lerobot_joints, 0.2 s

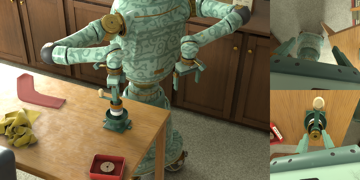R joints 61 83 -43 136 133 -121 -139, 352 -346 172, 1 0 -100, -78 62 -1, 40. L joints 114 12 -105 110 125 -89 121, 397 1 139, -1 0 -100, 0 -100 0, 110. Torso joints 259. Camera 1687 -980 1268, -71 39 -59, 49 87 -1
{"right_j1.pos": 61.2, "right_j2.pos": 83.0, "right_j3.pos": -42.8, "right_j4.pos": 135.7, "right_j5.pos": 133.4, "right_j6.pos": -121.3, "right_j7.pos": -139.2, "right_grip.pos": 36, "left_j1.pos": 114.1, "left_j2.pos": 12.3, "left_j3.pos": -104.7, "left_j4.pos": 109.9, "left_j5.pos": 124.9, "left_j6.pos": -89.2, "left_j7.pos": 121.0, "left_grip.pos": 100, "t1.pos": 258.8}

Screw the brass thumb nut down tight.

{"right_j1.pos": 60.6, "right_j2.pos": 82.4, "right_j3.pos": -42.0, "right_j4.pos": 135.7, "right_j5.pos": 134.1, "right_j6.pos": -122.7, "right_j7.pos": -149.1, "right_grip.pos": 36, "left_j1.pos": 114.1, "left_j2.pos": 12.3, "left_j3.pos": -104.8, "left_j4.pos": 109.9, "left_j5.pos": 124.9, "left_j6.pos": -89.2, "left_j7.pos": 121.0, "left_grip.pos": 100, "t1.pos": 258.7}
